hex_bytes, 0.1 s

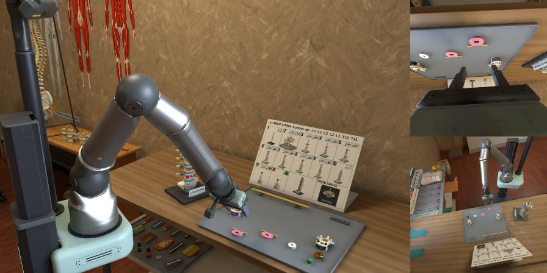R 105 653 1113, 35 79 51, -82 0 57, 57. Base. Camera 754, 0 33 94, 100 1 0

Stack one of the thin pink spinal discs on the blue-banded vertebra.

81880081E8008008007A7800800800
